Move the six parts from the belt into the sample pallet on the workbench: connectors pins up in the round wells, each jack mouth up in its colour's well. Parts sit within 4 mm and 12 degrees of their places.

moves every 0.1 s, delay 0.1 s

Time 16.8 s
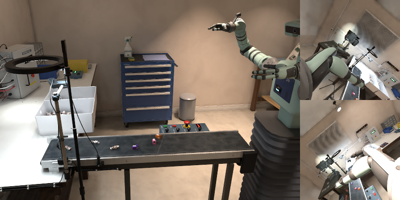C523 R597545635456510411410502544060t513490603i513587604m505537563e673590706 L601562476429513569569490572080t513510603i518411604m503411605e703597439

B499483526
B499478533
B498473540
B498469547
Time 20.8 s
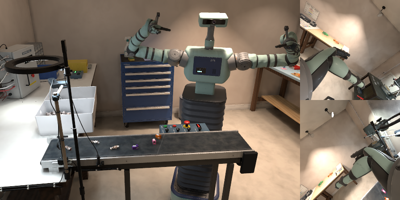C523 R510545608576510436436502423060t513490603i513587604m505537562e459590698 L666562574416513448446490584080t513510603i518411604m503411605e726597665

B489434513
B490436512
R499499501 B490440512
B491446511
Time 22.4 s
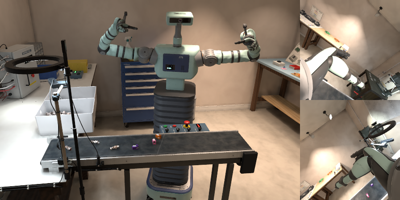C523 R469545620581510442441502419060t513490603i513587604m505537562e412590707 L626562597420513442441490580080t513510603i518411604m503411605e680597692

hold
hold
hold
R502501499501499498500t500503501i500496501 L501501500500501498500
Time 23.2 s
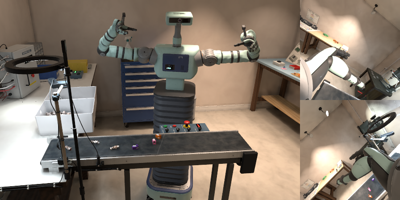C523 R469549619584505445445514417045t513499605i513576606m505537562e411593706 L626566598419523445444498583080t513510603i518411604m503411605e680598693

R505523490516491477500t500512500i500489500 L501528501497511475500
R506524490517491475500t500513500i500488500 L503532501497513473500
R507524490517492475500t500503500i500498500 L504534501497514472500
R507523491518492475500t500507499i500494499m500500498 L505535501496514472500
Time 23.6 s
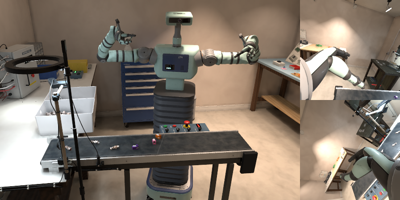C523 R472560614588483457471554421025t513513605i513564605m505537562e412605698 L627583598427554459467524591080t513510603i518411604m503411605e680604694

R506523492518492475500t500501500i500498500m501500500 L505536502495515472500
R506522493518492475500t500503500m500500501 L505536502496516472500
R507520493518492475500i500499500m500500501 L506537503496516473500
R507519493518493475500t500507499i501493499m500500499 L506536503495517474500
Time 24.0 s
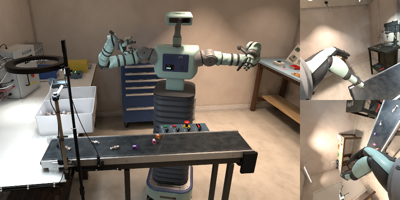C523 R474568611584464459502577436022t513515604i513562605m505537562e414615694 L630598599444576468497536593080t513510603i518411604m503411605e680608694

R506519494518493475500t500501500i500499500m499500500 L506536503495518474500
R506519494518493475500t500506499i500495499m500500499 L507536504496518474500
R506518494519494475500t500499501i500503501m500500501e514531492 L508535505496519475500
R506518494519494475500i500503501 L507534505495520475500
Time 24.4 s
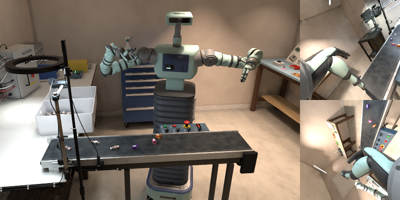C523 R477577607570445454540583461016t513519604i513558604m505537562e418628689 L634616600469592474536536586080t513510603i518411604m503411605e680614693

R505517494519494475500 L507532506495520476500
R504517494519494475500t500499500 L508531507496521476500
R504517494519495475500 L508530507496521477500
R504518493520495475500 L507527507496522478500
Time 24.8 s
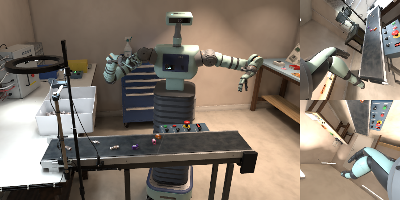C523 R478585603551437442572568489019t513517605i513562606m505536563e425640687 L638631602495596473572522566080t513510603i518411604m503411605e679619693

R504517493520495476500 L507525507496523478500
R504517493519495476500 L508524507496523479500
R504518492519495475500 L508523507496523479500
R503519492520496475500 L508521507497524479500
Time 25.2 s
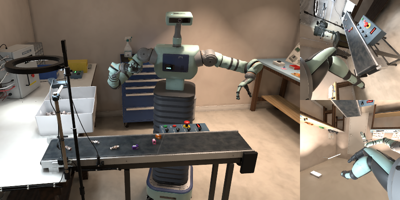C523 R480595598530442424594531514019t513517605i513562606m505537563e434653687 L643645605517591462595495531080t513510603i518411604m503410605e678623692

R503518493519496476500 L507518507498523481500
R502514494516497481500 L505513506498519485500
R501510496511498487500 L503508505499514489500
R500505499506499493500 L501503503499507494500
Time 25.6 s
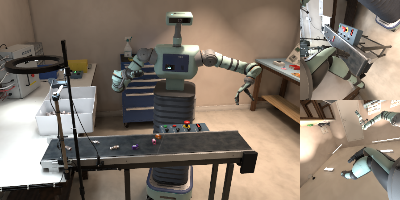C523 R481602594519455413597498522019t513517605i513562606m505537563e440659689 L646651606526585453596472503080t513510603i518411604m503411605e678623692

L500499502
L500498502500500500500
hold
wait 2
R499498502 L499497501
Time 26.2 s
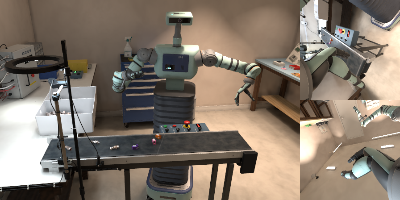C523 R481603594518456412597496522019t513517605i513562606m505537563e440659689 L646652607526584452596471501080t513510603i518411604m503411605e678624692

R499497503 L498497502
hold
hold
R499498501
R499498501 L500498501
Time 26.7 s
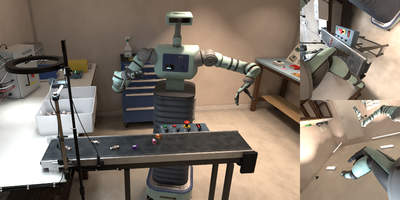C523 R481602595518456412597496522019t513517605i513562606m505537563e440659689 L646651607526584452596471501080t513510603i518411604m503411605e678623692

R499500501501499498500 L500499502500502499500
R500504499505499493500 L501502503500507495500
R501509496510498488500 L503505504499513491500
R503515494515497482500 L505508505499519487500
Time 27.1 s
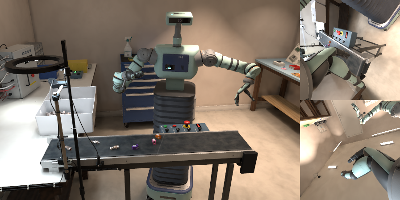C523 R481604594516460410596487523019t513517605i513562606m505537563e441660689 L646652607527583450594466494080t513510603i518411604m503411605e678623692

R504520492519497477500 L506511506499524484500
R503522491520497475500e515513505 L506511506499526483500
R503522491520497475500e513511505 L506509505500527483500
R504523491521498476500e508507506 L506507505500527484500
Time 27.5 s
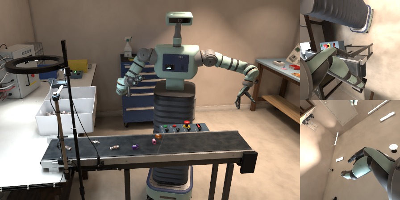C523 R482614589511482402584449519019t513517605i513562606m505537563e446664691 L649658609525575439575445463080t513510603i518411604m503411605e678623691

R504524491521498476500e503503505 L505506505501527484500
R505524492520498475500e497500504 L504506505502527484500
R505524492521499475500e491496503 L504504505502527485500
R505525491521499476500e486491500 L504503504502527486500
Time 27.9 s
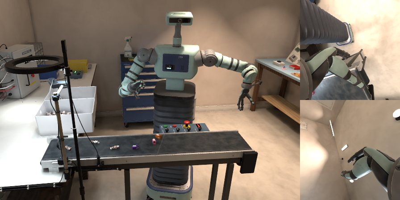C523 R485628584513513402554416496019t513517605i513562606m505537563e447666693 L652661610513571431533431435080t513510603i518411604m503411605e678622690

R506525491521499476500 L504502504503525487500
R506527492521500476500 L503501503503521488500e500500497
R507528493521501476500 L502500502502517491500
R508527492522501476500 L501499502501511495500
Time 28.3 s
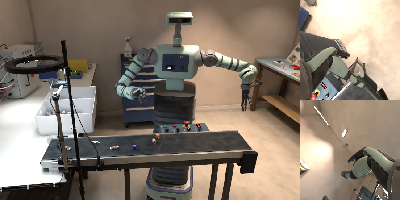C523 R489641580523537410520408467019t513517605i513562606m505537563e441661691 L653663611502573431498431427080t513510603i518411604m503411605e678622689

R509528493522502477500 L500498502501505497500
R510529494522503477500
R510528494523503477500
R511528495523503478500 L500499501499500500500
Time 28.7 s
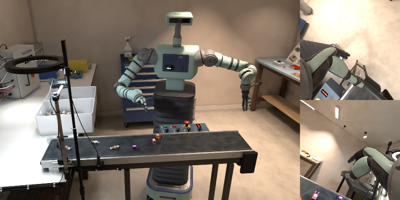C523 R494655577537554425487423438019t513517605i513562606m505537563e442659686 L653663611501573432492432427080t513510603i518411604m503411605e678622689

R511530496524504479500
R511530496524506480500e507497486
R511529498524507481500
R511528499525508482500
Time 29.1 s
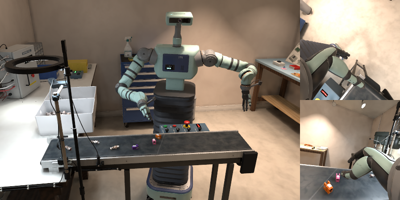C523 R499670575551565443461458418019t513517605i513562606m505537563e446659681 L653663611501573431492432427080t513510603i518411604m503411605e678622689

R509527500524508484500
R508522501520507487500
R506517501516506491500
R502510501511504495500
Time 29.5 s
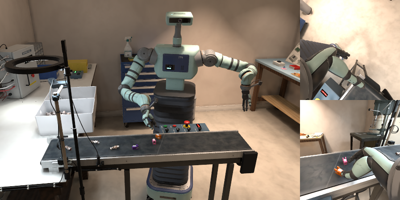C523 R504681575559569458447494416019t513517605i513562606m505537563e451660677 L653663611501573431492432427080t513510603i518411604m503411605e678622689

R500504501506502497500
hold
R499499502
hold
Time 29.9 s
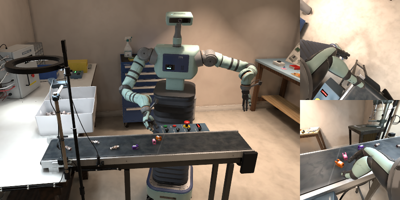C523 R504682575560569460445500416019t513517605i513562606m505537563e452660676 L653663611501573431492432427080t513510603i518411604m503411605e678622689

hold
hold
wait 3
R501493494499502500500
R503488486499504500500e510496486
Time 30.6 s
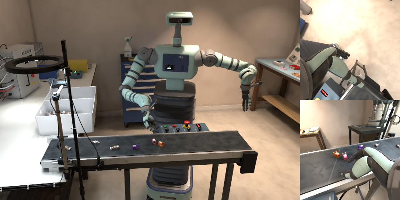C523 R504682575560570460445500416019t513517605i513562606m505537563e452660676 L653663611501573431492432427080t513510603i518411604m503411605e678622689

R504491476499510500500e521497481
R504497470499515500500 L499498501
R502504475501514500500
R498508484502511500500
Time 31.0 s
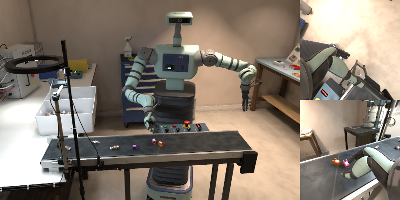C523 R505680565554569452434499425019t513517605i513562606m505537563e461659669 L653663611501573431492432427080t513510603i518411604m503411605e678622689

R497505493
R498501500500502500500
R498499502
hold
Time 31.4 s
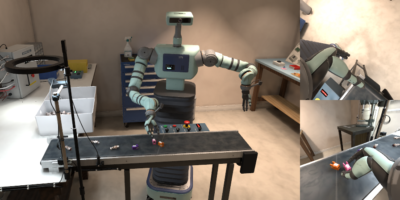C523 R505682560549570448427501431019t513517605i513562606m505537563e467659666 L653663611501573431492432427080t513510603i518411604m503411605e678622689

hold
hold
R500499500
hold
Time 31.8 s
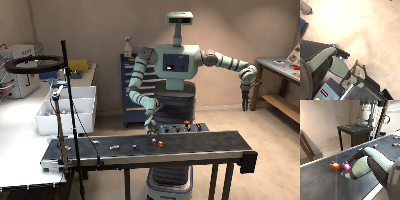C523 R505682560549570448427500432019t513517605i513562606m505537563e467659665 L653663611501573431492432427080t513510603i518411604m503411605e678622689

R499498501
R499498501
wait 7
R498498502
hold
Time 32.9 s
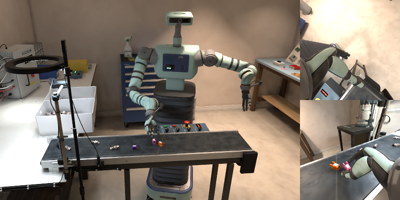C523 R505682560549570448427500432019t513517605i513562606m505537563e467659665 L653663611501573431492432427080t513510603i518411604m503411605e678622689

hold
hold
R501501498499501500500
R504503494
R507506490500502500500
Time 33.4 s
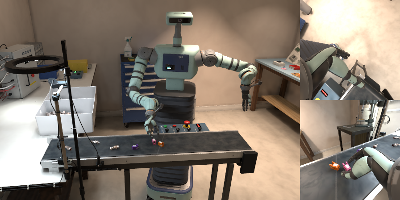C523 R505683559549570447427500432019t513517605i513562606m505537563e469659664 L653663611501573431492432427080t513510603i518411604m503411605e678622689

R509508486500502499500
R509508486499502500500
R507508490
R505509494
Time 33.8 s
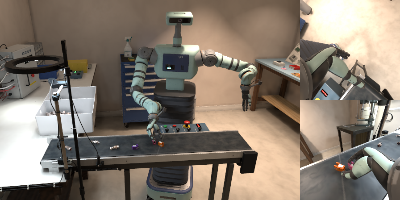C523 R509686553548569446425500434020t513517605i513563606m505537563e474656660 L653663611501573431492432427080t513510603i518411604m503411605e678622689

R503507496
R501504498
R500504500
R500504500
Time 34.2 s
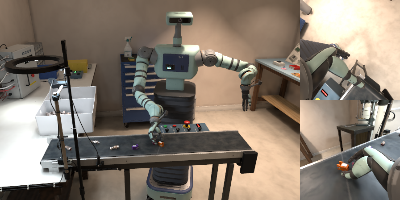C523 R510689551547569445425499434019t513517605i513562606m505536562e477655658 L653662612501573431492432428080t513510603i518411604m503411605e678622689

hold
hold
R500503500t500506500i500494500
R500501500
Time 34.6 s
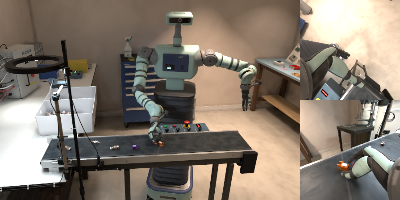C523 R511689551546570445425498434019t513517605i513562606m505537563e478655658 L653663612501573431492431428080t513510603i518411604m503411605e678622689

Ri500494500
Rt500505500i500493500
Rt500504500i500494500
Rt500504500i500493500
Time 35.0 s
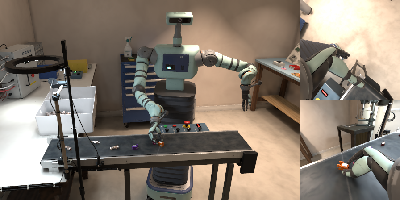C523 R511689551547570445425499434009t513524605i513554606m505536562e478655658 L653663612501573431492432427080t513510603i518411604m503411605e678622689

Rt500505500i501493500
Rt500504499i501494498
Rt500509497i501489496m500500498
Rt501515494i502485493m500500497
